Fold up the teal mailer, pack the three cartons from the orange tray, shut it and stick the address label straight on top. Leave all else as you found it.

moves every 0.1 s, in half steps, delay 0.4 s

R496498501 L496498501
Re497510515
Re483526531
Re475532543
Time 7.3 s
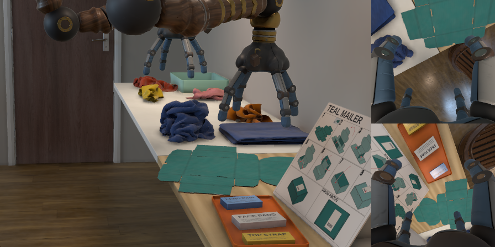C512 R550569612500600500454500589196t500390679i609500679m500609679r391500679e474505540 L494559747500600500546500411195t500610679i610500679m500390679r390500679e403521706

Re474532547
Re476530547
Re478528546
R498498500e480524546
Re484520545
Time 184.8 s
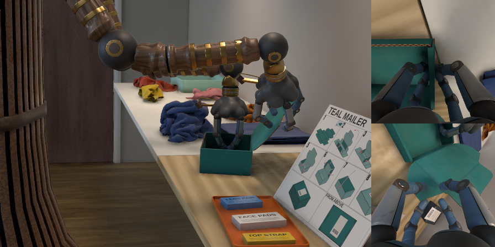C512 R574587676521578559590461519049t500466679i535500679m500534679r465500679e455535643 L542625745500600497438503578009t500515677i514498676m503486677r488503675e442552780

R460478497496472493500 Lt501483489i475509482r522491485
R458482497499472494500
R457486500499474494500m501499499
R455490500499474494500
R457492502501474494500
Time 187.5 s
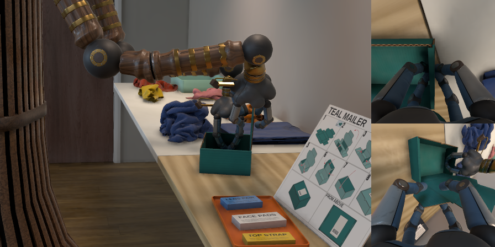C512 R551585678504576564572453552050t500466679i535500679m499535679r465500679e445541643 L542625745500600497438503578009t500515676i514498676m503486677r488503676e442552780

R544494496501508504500m502499500 L496510501t501482489
R531472476 L496506501t501482489
R502448456m500499500 L496502501t501482489
R468448452498500499500m499500500 L496498501500498500500t501482488
R444466454498500499500 L496496501t501482488i475513482m491526482
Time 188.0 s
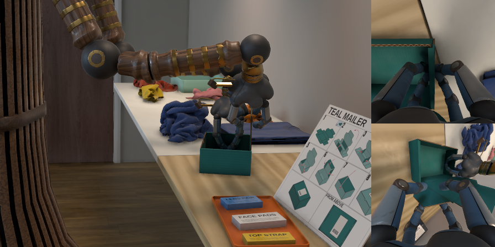C512 R551585678504576565572453551050t500466679i535500679m500535679r465500679e444542643 L542625745500600497438503578009t500515676i514498676m503486677r487503676e442552780

R447490439490496494500e462516480 Lt501482488
R460510419484494492500 L498496500t501482488r521486485
R474518407481494490500 L501496496500498500500t501482489i475514482
R482520404479492489500 L502498491500496500500t501482489
R485520403477492489500 L503500487500492500500t502482489
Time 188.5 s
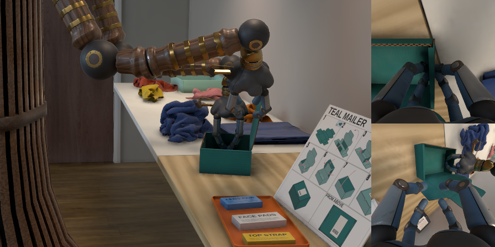C512 R547575666505578563573454551050t500466679i535500679m500534679r465500679e443541640 L542625745500600497437503578009t500515676i514498677m503486677r487503676e442552780

R486518405477494489500 L504498481500488500500t502482488
R484518405479494489500 L505498476500486500500t502482488
R484518405479494489500 L504498474500484500500t502482488
R486520405477494489500 L505498476500486498500t502482488
R486520405476494487500 L505498478498488499500t502482489
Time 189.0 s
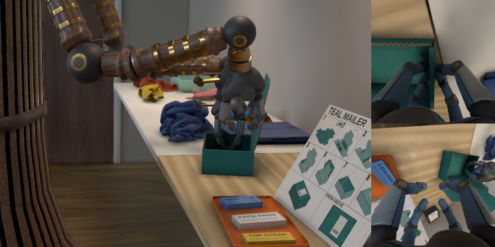C512 R541581639510587547564458564050t500466679i535500679m500534679r465500679e436544634 L542625743500600497434502575010t500516677i515498677m503486677r487503676e443551779

R484518405476494487500 L502500483498490500500t502482489
R484518405477494489500 L502498491500494500500t502482489m490526482
R484518405477496489500 L500498498t502482488
R486518407478496487500 Lt502481488i475514482
R486518407478494487500 Lt502481488
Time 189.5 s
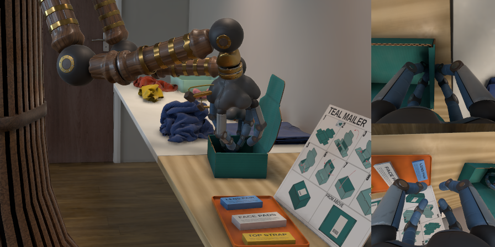C512 R537587611519594530556465575050t500466679i535500679m500534679r465500679e430544629 L544624736501600497424503565010t500515677i515498677m503486677r487503676e446550777

R486518413479494489500 Lt502482488i475515482r521485485
R490510447486498493500 Lt502482488
R497502486493500497500 Lt502482489
Lt502482489
Lt502482489
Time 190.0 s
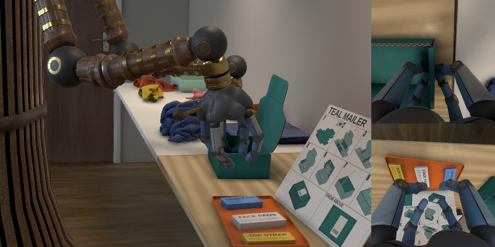C512 R533592584528595512548475584050t500466679i535500679m500534679r465500679e424545626 L544624735501600497423502564010t500515677i515498677m502486677r487503676e447550776

R499496502 Lt502481488
L498498500t502481488
R499496502 L499498502t502481488
Lt502481488
R499496502 Lt502481488
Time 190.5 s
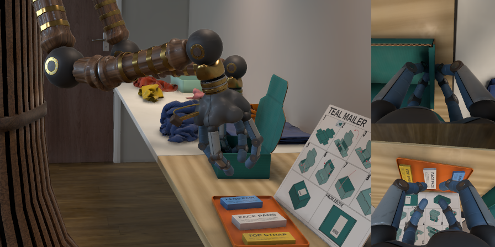C512 R533594579529595508547478586050t500466679i535500679m500534679r465500679e423546625 L544625735501600497423502564010t500515677i515498677m502486677r487503676e447550776

Lt502481488i474516482
R497496503 Lt502481488m489526482
Lt502481488
Lt501490495i486505492m496514492r511495494
R499498502 Lt500499500i499500500m500501500r501500500
L499498502t500501500i501500500m500499500r499500500
Lt500501499i501501499m499499499r498499499
Lt500502499i501501499m499499499r498499499
Lt500502499i502501499m499498499r497499499
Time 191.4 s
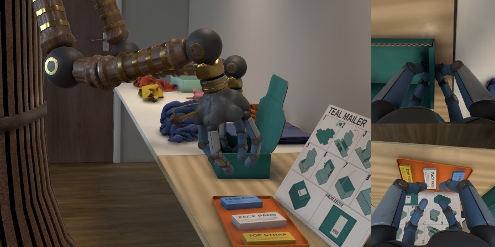C512 R532593579529595508547478586050t500466679i535500679m500534679r465500679e423546625 L544624735501600497423502564010t500516677i515498677m503486677r487503676e447550776

Lt500510501i511502501m498488501r488498502
Lt500514501i514503501m497485501r485497502
Lt500510502i512502502m497488502r489497503
Lt500503501i505501501m498495501
hold
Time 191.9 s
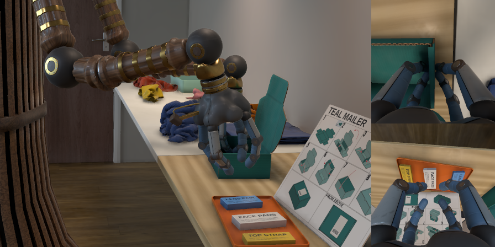C512 R532593579529595508547478586050t500466679i535500679m500534679r465500679e423546625 L544624735501600497423503564016t500519677i518497677m503483677r484504676e447550776

L499498502
L499496502
hold
L497474503500498498500
L493434504501498494500
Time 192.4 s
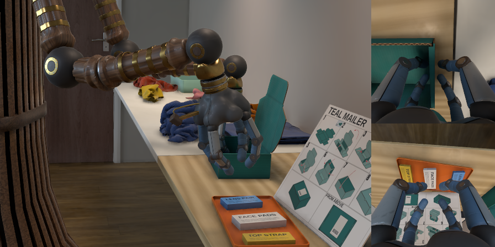C512 R532593579529595508547478586050t500466679i535500679m500534679r465500679e423546625 L544624735501600497423503564041t500530679i530500678m500470678r471500679e447550776

L489410505500502492500
L487406507500506490500
L488422511502516489500
L488450517504526491500
L488472519504534493500
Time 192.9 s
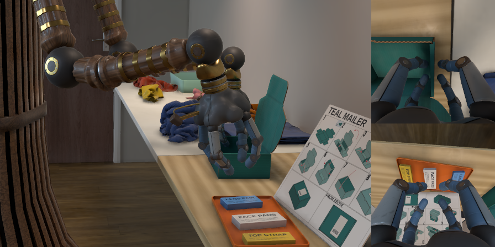C512 R533593579529595508547478586050t500466679i535500679m500534679r465500679e423546625 L544615735504600497423505564040t500530679i530500678m500470678r471500679e445551777

L486480520504536493500
L487480522504536491500
L485480522502536491500
L487480522502536491500
L486480520504536491500
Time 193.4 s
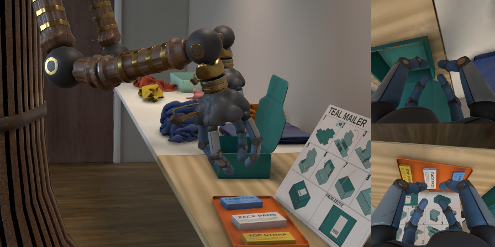C512 R532593579529595508547478586050t500466679i535500679m500534679r465500679e423546625 L541599739513599497440510579040t500530679i530500678m500470678r471500679e438553779

L486480520504536493500
L486480520504536493500
L486480520504536491500
L487480522502536491500
L487480522502536491500
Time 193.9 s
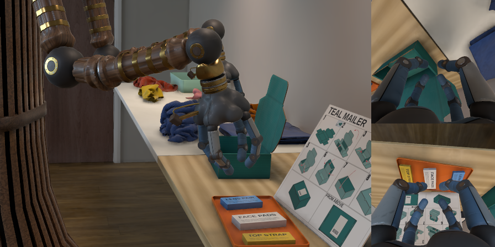C512 R532593579529595508547478586050t500466679i535500679m500534679r465500679e423546625 L538593744520598494472511595040t500530679i530500678m500470678r471500679e430555780

L487480522504536491500
L487482522504534491500
L487480522502534491500
L487480522502536491500
L487480522504536491500
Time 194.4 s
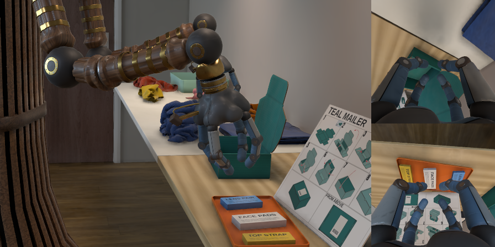C512 R532593579529595508547478586050t500466679i535500679m500534679r465500679e423546625 L535588749525596489508509599040t500530679i530500678m500470678r471500679e423557781

L487480522504536491500
L487482522503536493500
L489480521503536493500
L489480521502536491500
L490486517503526493500
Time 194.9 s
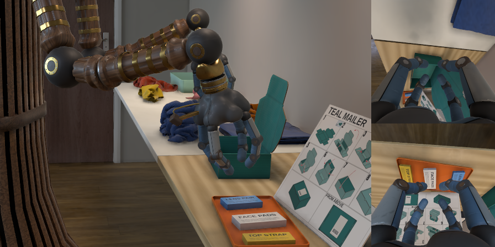C512 R532593579529595508547478586050t500466679i535500679m500534679r465500679e423546625 L532583755529594483542504591040t500530679i530500678m500470678r471500679e417557782

L494492508501512498500
L497498503
hold
hold
L499498502
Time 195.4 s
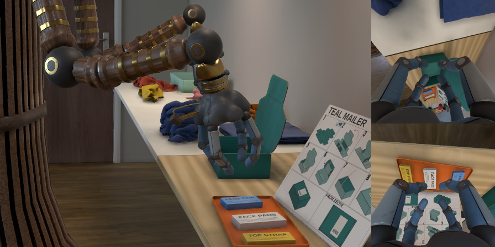C512 R532593579529595508547478586050t500466679i535500679m500534679r465500679e423546625 L529578759529593477567498574040t500530679i530500678m500470678r471500679e414557782

hold
L499498504
hold
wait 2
B503501501
B512503502
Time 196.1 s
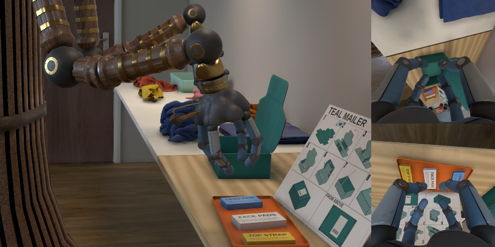C512 R532593579529595508547478586050t500466679i535500679m500534679r465500679e423546625 L529578759529593476567498574040t500530679i530500678m500470678r471500679e415557782

B523505502
B532507503
L507504503500500500500 B537508504
B536508504
B530507504
R490492500500500498500 B519504503
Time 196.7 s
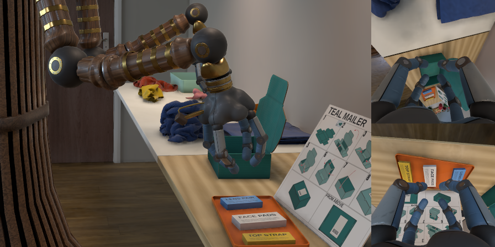C512 R537593580530595508546478586050t500466679i535500679m500534679r465500679e429545626 L533577760529593477567498574040t500530679i530500678m500470678r471500679e420557783

hold
hold
L492496500
hold
hold
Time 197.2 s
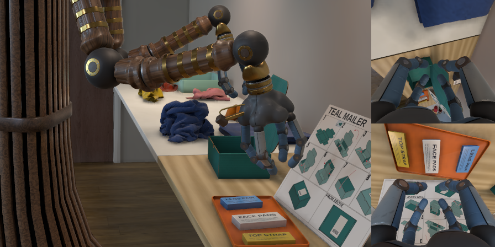C512 R559594584529595509545478587050t500466679i535500679m500534679r465500679e447546628 L552579764529593477566498575040t500530679i530500678m500470678r471500679e436558785

hold
hold
hold
hold
hold
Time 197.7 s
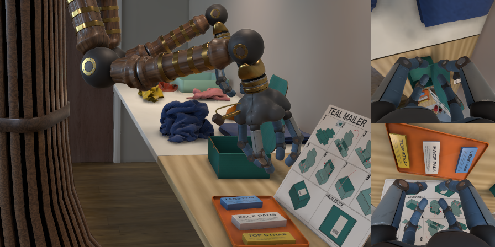C512 R557593584530595509545478587050t500466679i535500679m500534679r465500679e447546628 L550578764530593477566497575040t500530679i530500678m500470678r471500679e436557785

R498536500t500497500i503500500m500503500r497500500
R500576498t500491500i509500500m500509500r492500500
R497590497500498500500t500486500i514500500m500514500r486500500
R495580497t500483500i517500500m500517500r483500500
R494548499t500483500i518500500m500518500r482500500
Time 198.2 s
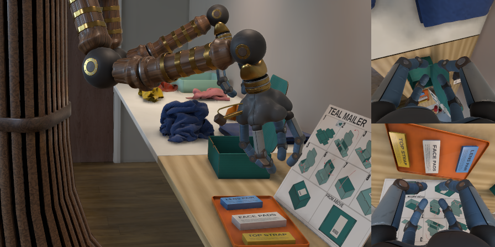C512 R558593584530595509545478587050t500466679i535500679m500534679r465500679e447546628 L551578764529593477566498575040t500530679i530500678m500470678r471500679e436557785

Rt500483500i518500500m500518500r482500500
hold
hold
hold
hold
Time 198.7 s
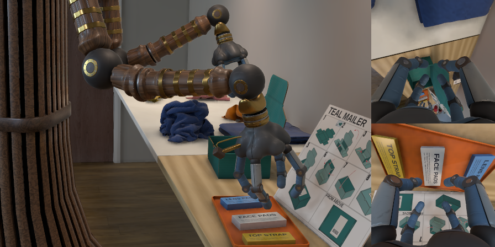C512 R557613583529595510544478587087t500446679i553500679m500553679r447500679e446546629 L551578764529593477566498575040t500530679i530500678m500470678r471500679e436557785

R500498502
hold
R499498502
hold
hold
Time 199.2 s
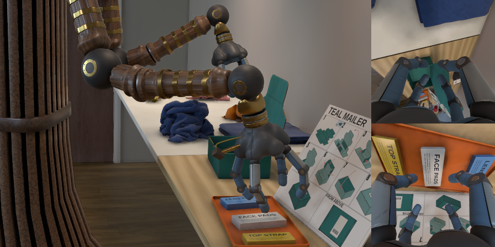C512 R557613583530595509544478587111t500435679i565500679m500565679r435500679e446547630 L551578764529593477566498575040t500530679i530500678m500470678r471500679e436557785

R498516500t500506500i494500500m500495500r506500500
R496534501t500512500i489500500m500489500r511500500
R496538501t500512500i488500500m500488500r512500500
R496534501t500513500i488500500m500488500r512500500
R498528500t500506500i490500500m500490500r506500500
R499520502t500506500i495500500m500495500r505500500
R499510502t500501500i499500500m500499500r501500500
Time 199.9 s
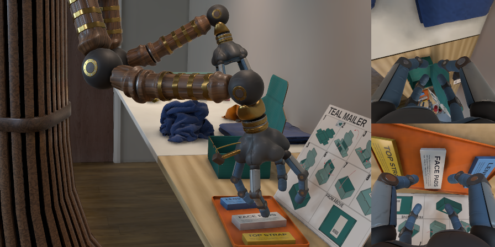C512 R557617583529595509544478587101t500440679i560500679m500561679r440500679e447546630 L551578764529593477566498575040t500530679i530500678m500470678r471500679e436557785

Rt500505499i495497499m500497499r505500499
R499504502t500507498i492496498m500494498r507500498
Rt500506498
hold
R499502504500500498500i493495498
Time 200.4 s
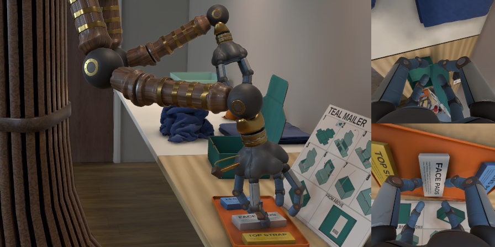C512 R557624582529595509544478587077t500451679i550503679m500548679r451500679e447546629 L551578764529593477566498575040t500530679i530500678m500470678r471500679e436557785

hold
hold
R499502504
hold
R499504504
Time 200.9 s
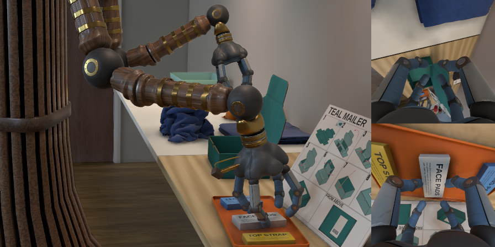C512 R557625582530595509544478587070t500453679i549503678m500542677r457500677e447546630 L551578764529593477566498575040t500530679i530500678m500470678r471500679e436557785

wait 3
R499496504i493493499
R499486504
R499472502
R496454501
R497438503
R499430502
R498454500
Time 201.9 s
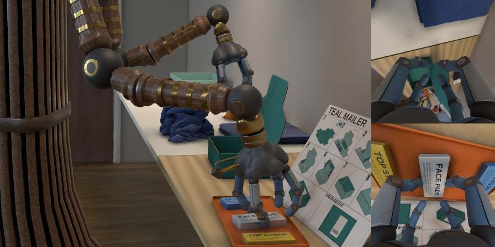C512 R557624583530595509544478587070t500453679i549503679m500542677r458500677e447546630 L551578764529593477566498575040t500530679i530500678m500470678r471500679e436558785

R498484500
hold
hold
R494490546500486500500
R489484593500472500500
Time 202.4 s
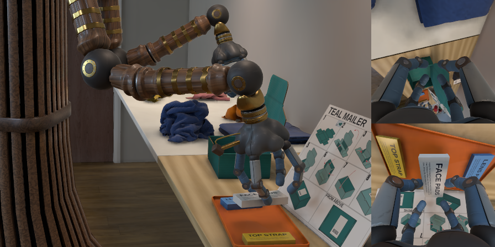C512 R557610583530595509544478587070t500453679i550502679m500542677r458500677e446547630 L551578764529593477566498575040t500530679i530500678m500470678r471500679e436557785

R485484610500468500500
R487484610500468500500
R488486608500466500500
R488486608500466502500
R488486606500468502500
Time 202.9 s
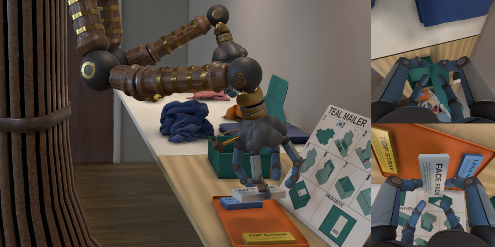C512 R556609592529595512535478591070t500453679i550502679m500542677r458500677e444549634 L551578764529593477566498575040t500530679i530500678m500470678r471500679e436557785

R486486606502468500500
R485484604502468500500
R488484606500466500500
R488484606500466500500
R488484606502468501500
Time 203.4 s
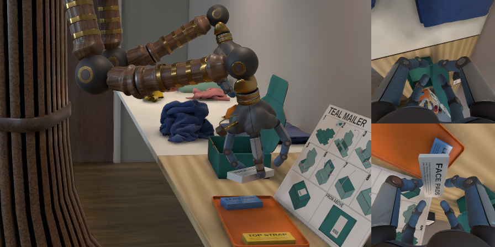C512 R553605622524595519505479598070t500453679i550502679m500542677r458500677e439553644 L551578764529593477566498575040t500530679i530500678m500470678r471500679e436557785

R487484604502468501500
R488486606502468500500e509498504
R488488606500468500500
R487488604500468500500
R488492606502466500500
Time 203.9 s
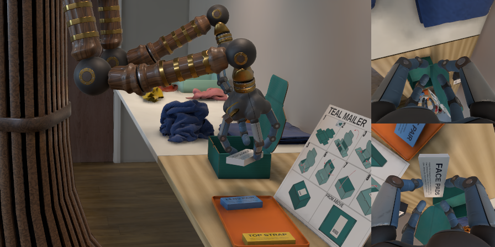C512 R550601652517595526474479594070t500453679i550502679m500542677r458500677e438554651 L551578764529593477566498575040t500530679i530500678m500470678r471500679e436557785

R488496606502466501500
R488502606500468502500
R487508604500468500500
R485516604502468500500
R487518595502470500500
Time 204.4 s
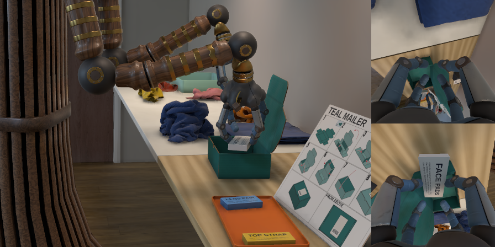C512 R547598681508595529446479582070t500453679i550502679m500542677r458500677e440554653 L551578764529593477566498575040t500530679i530500678m500470678r471500679e436557785

R493512557502482500500
hold
R498498499
R497498497
hold
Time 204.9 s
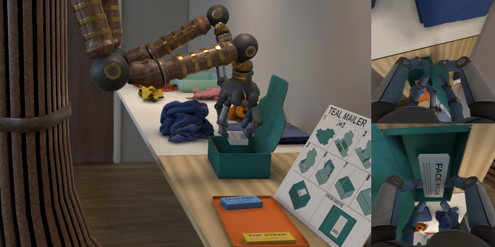C512 R544601710497595530424479561070t500453679i550502679m500542677r458500677e449551655 L551578764529593477566498575040t500530679i530500678m500470678r471500679e436557785

hold
hold
R499500496
hold
R498498499
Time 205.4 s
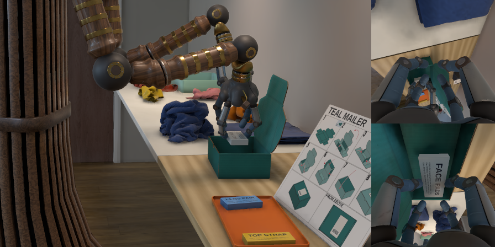C512 R544602712497595531423478559070t500453679i550502679m500542677r458500677e450551655 L551578764529593477566498575040t500530679i530500678m500470678r471500679e436557785

hold
hold
R496496509
R497502515500502498500
R505540511
R509580504500500500500
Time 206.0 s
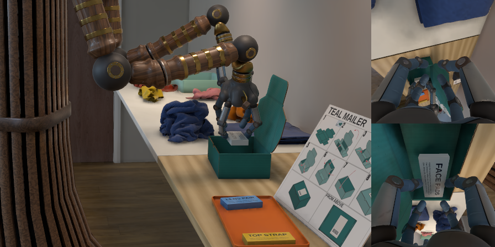C512 R544602712497595531423478559070t500453679i550502679m500542677r458500677e449551655 L551578764529593477566498575040t500530679i530500678m500470678r471500679e436557785

R510592500
R506584499
R502558500
R498530499
R498510499
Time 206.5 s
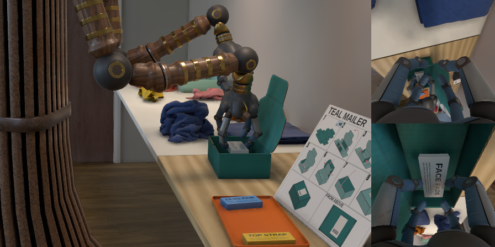C512 R546614715497595530423478560070t500453679i550502679m500542677r458500677e450551656 L551578765529593477566498575040t500530679i530500678m500470678r471500679e436557785

hold
hold
hold
R498500500t500502499i496497499
R497500503t500499500i499500500
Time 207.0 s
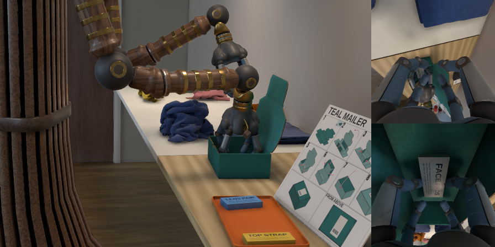C512 R546625714497595530423478560070t500453679i549502679m500542677r458500677e451551657 L551578765529593477566498575040t500530679i530500678m500470678r471500679e436557785

Ri501500500m500501500r499500500
R497500503t500499500i502500500m500502500r498500500
R497498503t500498500i502499500m500503500r497500500
R497490503t500497500i503499500m500504500r496500500
R499470502t500491500i509498500m500511501r489500501
R498450499t500488500i512498500m500515502r484500502
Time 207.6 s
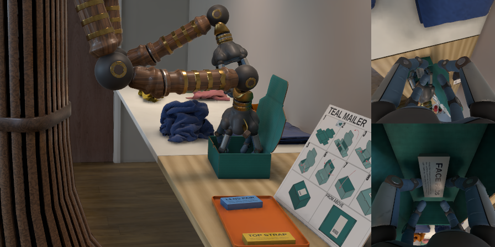C512 R546625715497595530423479560072t500451679i551503679m500543677r457500677e451551657 L551578764529593477566498575040t500530679i530500678m500470678r471500679e436557785

R493436497t500491500i508498500m500514501
R489428496t500496500i503499500m500509501
R488426494r496500500
R489430486500502500500e505498486
R494450456500514502500e489504488
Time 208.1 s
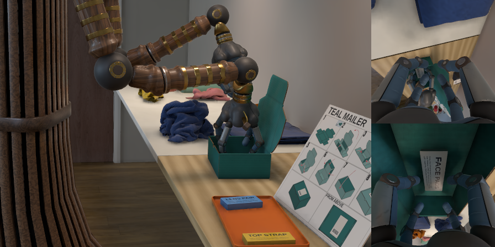C512 R546617715498595530423479560096t500440679i561501679m500555678r444500679e450551657 L551578765529593477566498575040t500530679i530500678m500470678r471500679e436557785

R499472424500528502500e472508494
R499488410500534502500
R499494406500534500500
R501498407500536500500
R501502409499536502500
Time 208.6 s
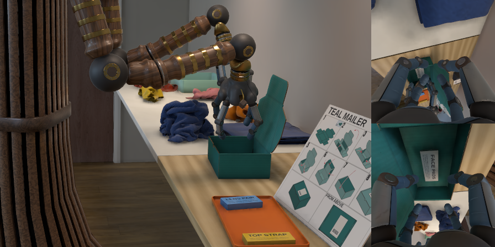C512 R544600708500595531428479566104t500438679i562500679m500561679r438500679e447552656 L551578765529593477566498575040t500530679i530500678m500470678r471500679e436558785

R501506409499536502500
R502508411498534500500
R501510409498534500500
R500512412498534500500
R500514412498536500500
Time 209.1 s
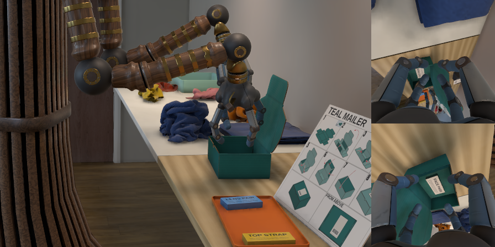C512 R544599683510595530455478586104t500438679i562500679m500561679r438500679e437555657 L551578764529593477566498575040t500530679i530500678m500470678r471500679e436557785

R502516413500536498500
R502518413500534498500
R500518414498534500500
R500518414498536500500
R503516415498536499500
